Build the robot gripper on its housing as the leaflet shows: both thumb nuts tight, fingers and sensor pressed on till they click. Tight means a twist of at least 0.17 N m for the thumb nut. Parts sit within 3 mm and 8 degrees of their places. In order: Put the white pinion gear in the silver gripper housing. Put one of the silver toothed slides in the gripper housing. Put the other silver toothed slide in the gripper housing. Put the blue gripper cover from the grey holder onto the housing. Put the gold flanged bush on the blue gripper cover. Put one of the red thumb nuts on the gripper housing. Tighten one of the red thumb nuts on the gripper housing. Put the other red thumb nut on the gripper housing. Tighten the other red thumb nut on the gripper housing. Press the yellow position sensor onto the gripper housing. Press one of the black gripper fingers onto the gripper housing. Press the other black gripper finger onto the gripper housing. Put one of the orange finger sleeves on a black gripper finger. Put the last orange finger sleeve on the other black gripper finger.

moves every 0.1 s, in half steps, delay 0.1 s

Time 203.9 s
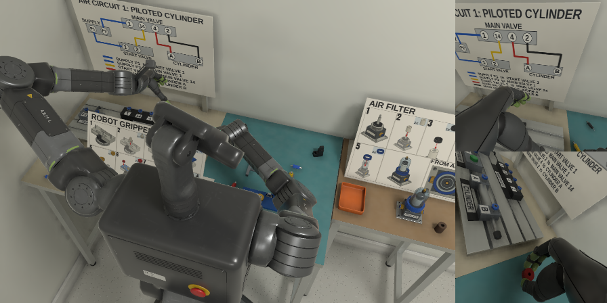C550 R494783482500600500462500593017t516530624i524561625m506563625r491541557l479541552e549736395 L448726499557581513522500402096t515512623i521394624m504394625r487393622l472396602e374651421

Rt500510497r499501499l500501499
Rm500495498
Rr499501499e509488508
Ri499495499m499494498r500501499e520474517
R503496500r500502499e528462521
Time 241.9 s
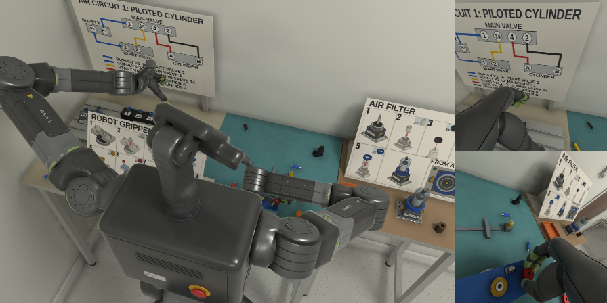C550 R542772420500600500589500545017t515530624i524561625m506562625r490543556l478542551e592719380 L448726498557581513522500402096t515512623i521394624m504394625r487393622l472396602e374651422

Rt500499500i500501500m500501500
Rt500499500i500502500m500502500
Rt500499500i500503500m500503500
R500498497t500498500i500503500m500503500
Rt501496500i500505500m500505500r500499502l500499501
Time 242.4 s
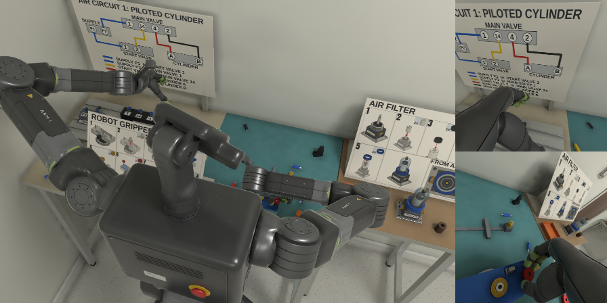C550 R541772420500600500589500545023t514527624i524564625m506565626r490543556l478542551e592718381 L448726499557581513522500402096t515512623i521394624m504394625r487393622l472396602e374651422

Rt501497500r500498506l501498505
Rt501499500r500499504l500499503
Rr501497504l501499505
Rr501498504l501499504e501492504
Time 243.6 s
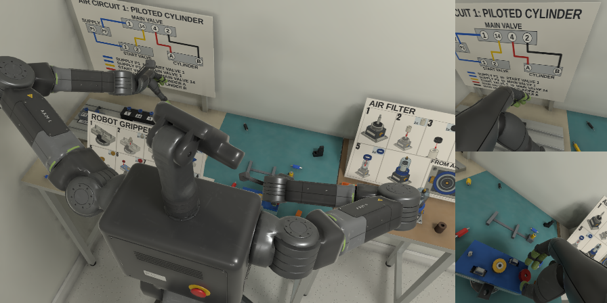C550 R541770420500600499525501597029t515525624i524568625m506569626r490540566l479539559e607701367 L448726498557581513522500402096t515512623i521394624m504394625r487393622l472396602e374651421

R500498497501384502500e538436424
R500498497501394502500
R500496500501406502500e512434486
R500498500502418503500
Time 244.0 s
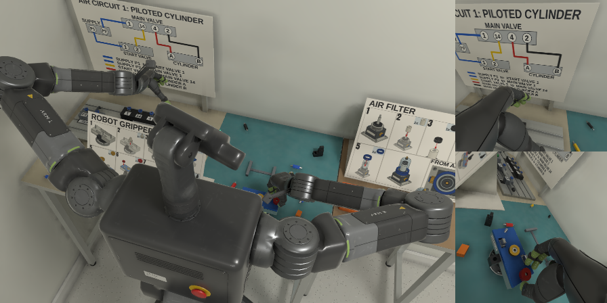C550 R541770419501600499452501588029t515525624i524568625m506569626r490540566l479539559e612689358 L448725498557581513522500402096t515512623i521394624m504394625r487393622l472396602e374651422

R498498501501428504500e485412546
R501496502500446503500
R502494503500462500500e474426555
R503500500502470499500
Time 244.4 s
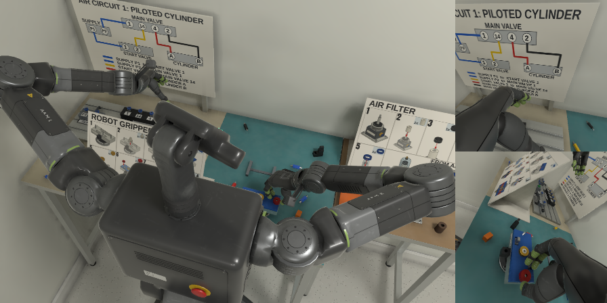C550 R541769420500600499421500561029t515525624i524568625m506569626r490540566l479539559e608673367 L448726499557581513522500402096t515512623i521394624m504394625r487393622l472396602e374651422

R502500499502472499500
R502498499500472500500
R499498496498470501500
R500498497500468500500e514548479
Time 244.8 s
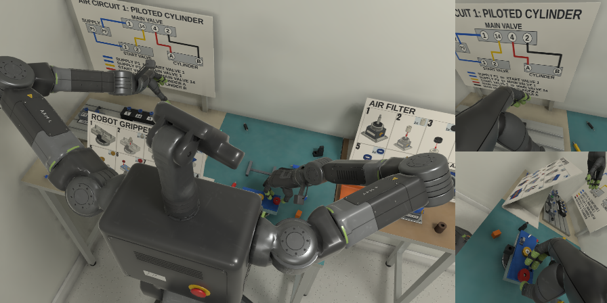C550 R541769420500600500410500544029t515525624i524568625m506569626r490540566l479539559e609675368 L448726499557581513522500402096t515512623i521394624m504394625r487393622l472396602e374651422

R500498497500458500500e506556488
R500500497500434500500
R500500497500408500500
R497500500501392502500
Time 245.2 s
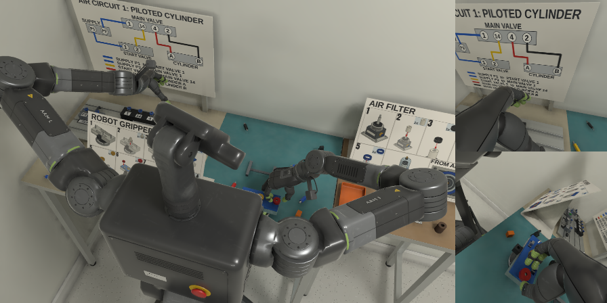C550 R542770419500600500400500502029t515525624i524568625m506569626r490540566l479539559e608686369 L448725498557581513522500402096t515512623i521394624m504394625r487393622l472396602e374651422

R497502500500386500500
R499510498500400500500e453518580
R500516497500422500500e460510563
R502512496500454500500e473502540
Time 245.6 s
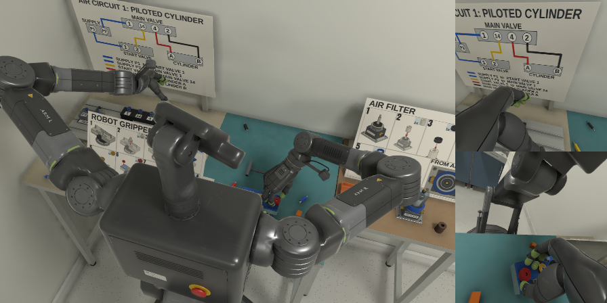C550 R541772420499600500422499438029t515525624i524568625m506569626r490540566l479539559e600690383 L448726499557581513522500402096t515512623i521394624m504394625r487393622l472396602e374651422

R500506497t500503500i499497500m501497500e488502517
Rt500505500i499495500m501494500
R502500496502500499500t500505500i500495500
Rt500499500i500495500m500494500
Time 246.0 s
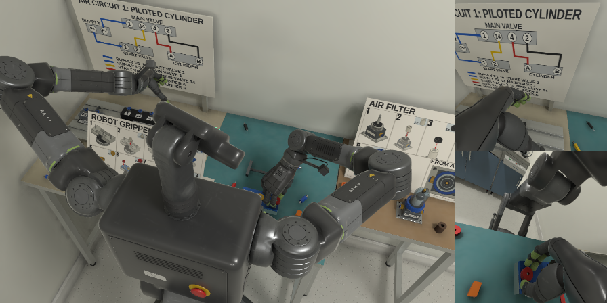C550 R541772420499600500427500432021t515528625i523564626m507564626r490540566l479539559e598690385 L448726498557581513522500402096t515512623i521394624m504394625r487393622l472396602e374651421

Rt500499500i500495500m500494500
Rt500502500i500499500m500499500
Rt501509498i499497499m499497498r500500499l500500499
Rt502517495i499494497m499494496r500500497l500500497
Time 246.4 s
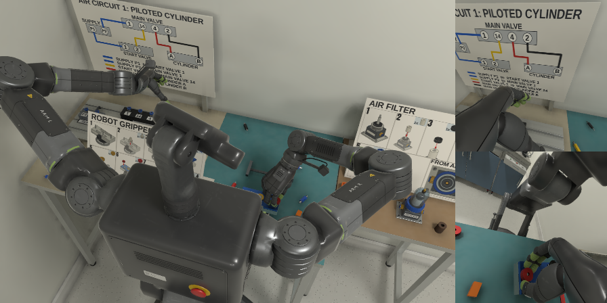C550 R541772419500600500427500431020t515527625i524562626m507562626r490540566l479539559e598690385 L448726499557581513522500402096t515512623i521394624m504394625r487393622l472396602e374651421

R502498499500504500500t502520494i499491497m499491496l501500497
R502498499500528500500t502518495i499490497r500500497
R500498497500556500500m500491496r500500497l501501498
R500498497500586500500t502514496i498491497m500492497l501501498e541494434
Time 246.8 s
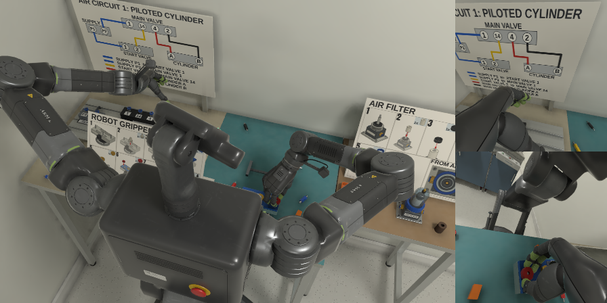C550 R541773420500600500416500446017t514530624i524562625m506561625r490540562l479540556e601690381 L448726499557581513522500402096t515512623i521394624m504394625r487393622l472396602e374651421

R500498497500606500500t503516495i498490497r500500497l500500498
R502498499500608500500t503518495m500491497r500500497l500500498e539476426
R503498498500602500500l500500498
R502498499501586502500r500501498l500501498
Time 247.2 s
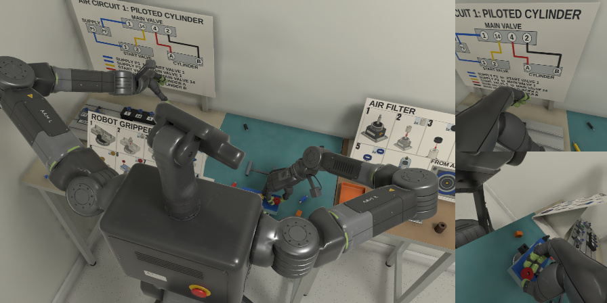C550 R541773420501600499401501516017t514530624i524562626m507562626r490540559l479540553e609686368 L448725498557581513522500402096t515512623i521394624m504394625r487393622l472396602e374651421

R500498497501566502500e508464481
R500498497500552500500e502466493
R499498496500546500500t503512497i498493498m499494497r500501499l500501499e504488489 Le500500500
R499498496500544500500t503513496m499493497e508524471
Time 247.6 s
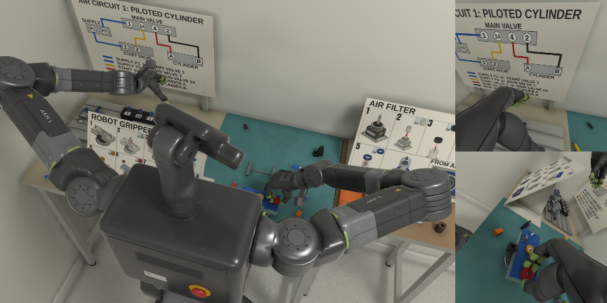C550 R541772420500600500416500554017t514529624i524561626m507561626r490541557l478541552e610681364 L448726499557581513522500402096t515512623i521394624m504394625r487393622l472396602e374651421

R498500497500552500500t504516495i498492497l500501499e514558452
R500502497500564500500t505519494i499492497m499492496r499501499e510584443
R503502498499574498500t505520494m499492496
R502500499499582498500t505519494m499491496r500501499
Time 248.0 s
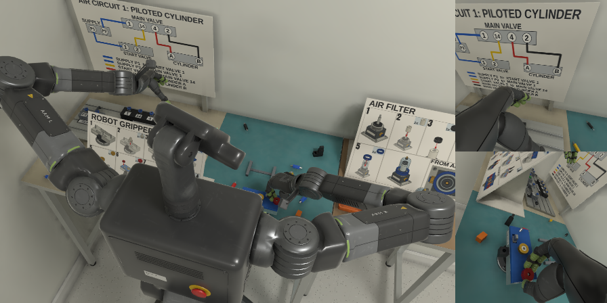C550 R542773420500600500451500587017t514530624i524561625m506562625r490542556l478542551e613695355 L448725498557581513522500402096t515512623i521394624m504394625r487393622l472396602e374651422

R500498500499594498500i498491497m499490496r500501499
R499498498500606500500
R500498500502612499500e463572558
R500498500502618499500
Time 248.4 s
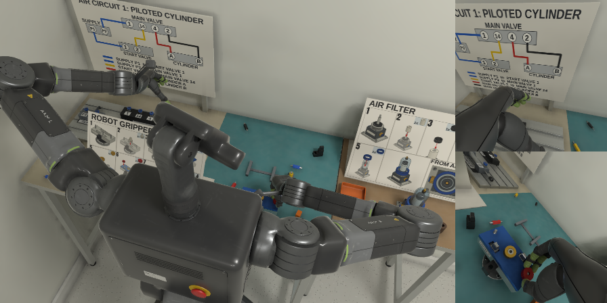C550 R542773420499600500512500599016t514529624i524561625m505561625r490543556l478542551e608708359 L448725498557581513522500402096t515512623i521394624m504394625r487393622l472396602e374651422

R500498500499620498500
R500498500499616498500e425576581
R499498498499598498500e433552570
R499498498499576498500e455498576
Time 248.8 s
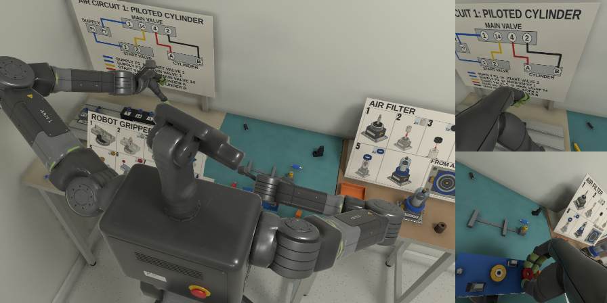C550 R542772420499600501579500562016t514529624i524561625m505561625r490543556l478542551e595722373 L448725498557581513522500402096t515512623i521394624m504394625r487393622l472396602e374651421

R500498500497544500500e479472558
hold
hold
R500498497499500498500
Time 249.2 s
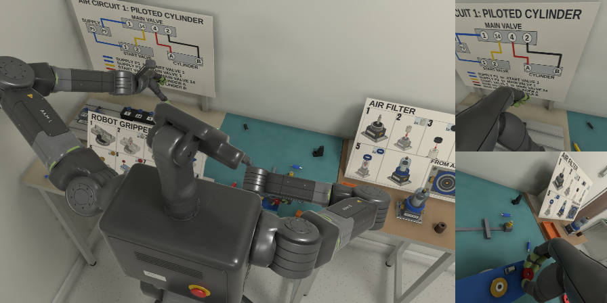C550 R542773420499600501589501545016t514529624i524561625m505561625r490543556l478542551e592719380 L448726499557581513522500402096t515512623i521394624m504394625r487393622l472396602e374651422

hold
hold
Rt502509498i499495499m500496499
Rt499500500i500499500m500499500e500490507
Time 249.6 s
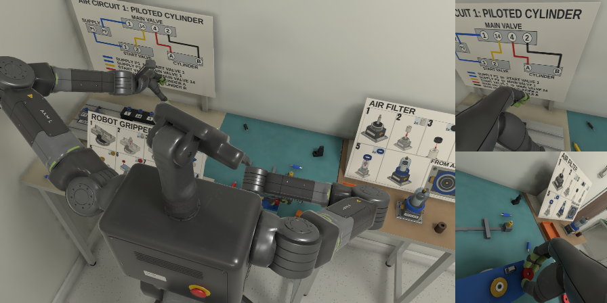C550 R542773420500600500589500545017t514529624i524561625m505561625r490543556l478542551e592719380 L448726499557581513522500402096t515512623i521394624m504394625r487393622l472396602e374651421

Rt500499500i500501500m500501500
Rt500499500i500502500m500501500
Rt501499500i500502500m500502500
Rt501498500i500503500m500503500
Rt501496500i500505500m500506499r500499504l501498502
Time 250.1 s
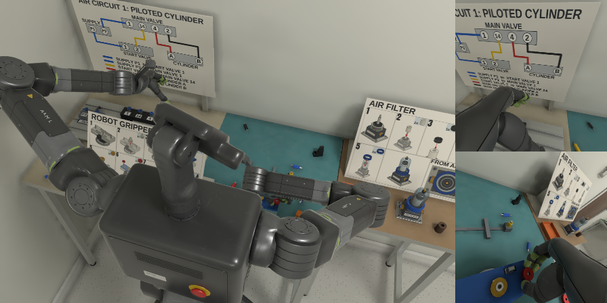C550 R542772420500600500589500545022t514527624i524564626m505564626r490543556l478542551e592718381 L448726499557581513522500402096t515512623i521394624m504394625r487393622l472396602e374651421

Rt501498500m501505499r500499503l500499503
Rr500498507l501498506
Rr500499504l500499504
R502498499
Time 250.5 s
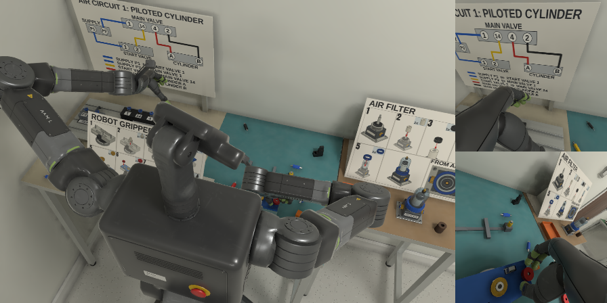C550 R541772420500600500589500545029t515524624i524568626m506569625r490541562l479540556e592718381 L448726499557581513522500402096t515512623i521394624m504394625r487393622l472396602e374651421

R502494499r500500502l500500502e502486509
R502494499500486500500r500500502e509474506
R502496499500464500500r500500502
R500498497500438500500r500500502l501500501
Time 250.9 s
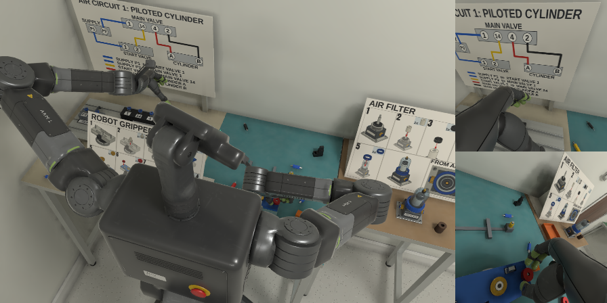C550 R541772420500600500584500555029t515525624i524568626m506569625r490541564l478540558e594714381 L448726499557581513522500402096t515512623i521394624m504394625r487393622l472396602e374651421

R500498497500416500500
R502498496501410502500
R502500496501420502500l500499501
R500500497501446502500
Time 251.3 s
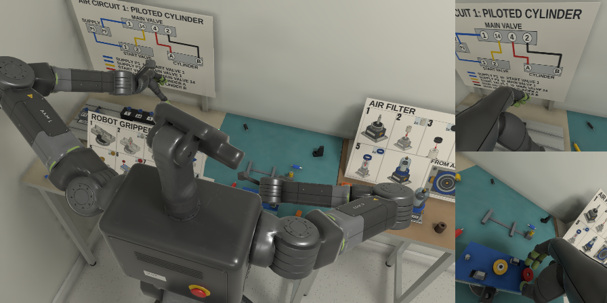C550 R542772420500600500540500592029t515525624i524568626m506569625r490540566l479539559e604705371 L448726498557581513522500402096t515512623i521394624m504394625r487393622l472396602e374651422

R500500500501474502500
R500500500t500505500i499494500m500496501
hold
Rt500505500i500494500m500495500
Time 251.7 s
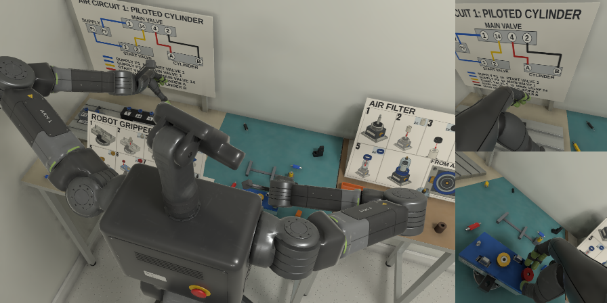C550 R541773420500600500529500596023t515527625i524564626m506566626r490540566l479539560e606704368 L448726499557581513522500402096t515512623i521394624m504394625r487393622l472396602e374651421

Rt500499500i500494500m500494500
Ri500499500m500494500
Rm500494500
R500500497t501513497i499493498m500496498r500500499l500501499
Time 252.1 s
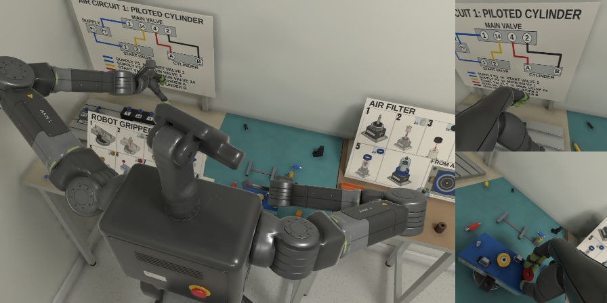C550 R541772420500600500529500596021t515526625i524562626m506561626r490540566l479539560e606704368 L448726499557581513522500402096t515512623i521394624m504394625r487393622l472396602e374651421

Rt502523493i498488496m500493495r500500497l501500497
R499500496500502500500t502525492i498488496m499492495l501500497
R500498497500508500500t502523493i498488496m499491496r500500497l501501497
R502498499500518500500i498487496m499490496r500500497l501500497
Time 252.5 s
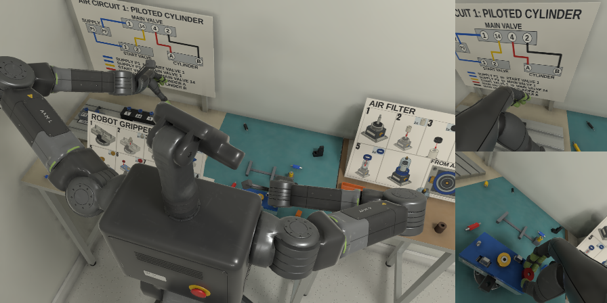C550 R541773420499600500533500594016t515530624i524560626m506562625r490540562l479540556e606704368 L448726499557581513522500402096t515512623i521394624m504394625r487393622l472396602e374651421

R503498498500528500500i498487495m500489495l500500498
R503498498500538500500t502522492r500500497l500500498
R503498498499546498500e473524538
R503498498499552498500t502524492m499488495r500501497l500501498
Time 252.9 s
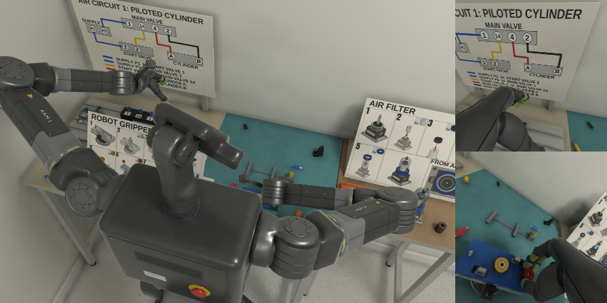C550 R541773420500600500558500582016t515529624i525559625m506562625r490540559l479540554e602709373 L448726499557581513522500402096t515512623i521394624m504394625r487393622l472396602e374651421

R502498499500552500500
R502498496500552500500
R502498496500552500500r500501499l500501499e467526530
R502498496499554498500e467520532
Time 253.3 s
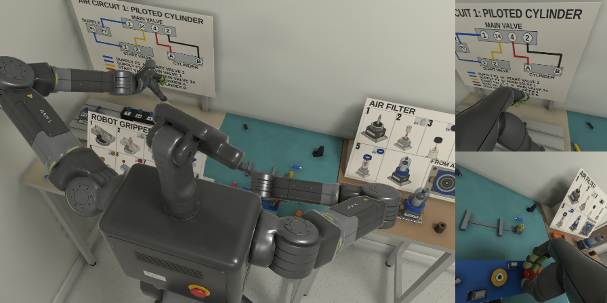C550 R541773420499600500581501559015t515530624i525559625m505562625r490541557l479541552e595715379 L448726499557581513522500402096t515512623i521394624m504394625r487393622l472396602e374651421

R502498496499552498500t503527490i496486495m500487494r499501499l500501499e470504537
R502498496500540500500t503528489m500486493r499501499e479486536
R502498496500520500500t503530488i496484494m500485493
Rr500501499
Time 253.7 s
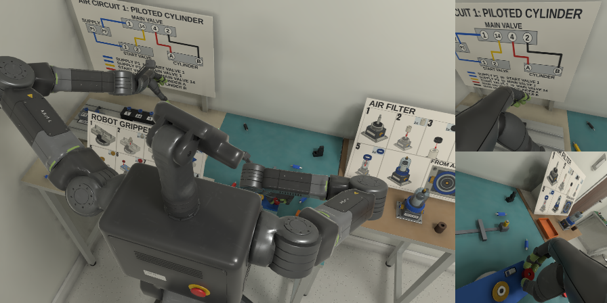C550 R541773420500600500594500534015t515530624i524559626m506562625r490542556l478542551e591714385 L448726499557581513522500402096t515512623i521394624m504394625r487393622l472396602e374651421

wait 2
Rt501516495i499492497m500492497
Rt499500500i500499500m500499500e501490504
Rt500499500i500501500m500501500
Rt500499500i499501500m500502500
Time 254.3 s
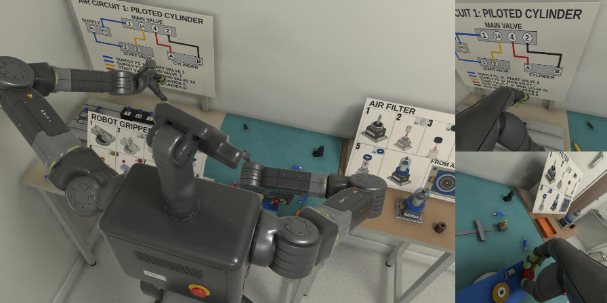C550 R542772420500600500594500534018t515528625i524560626m506562626r490543556l478542551e590713386 L448726499557581513522500402096t515512623i521394624m504394625r487393622l472396602e374651421

Rt500499499i499502499m500502499
Rt500498500i499502500m500503500
Rt499495500i500508500m500505500r500498504l500499503
Rt499496500i500508499r500499504
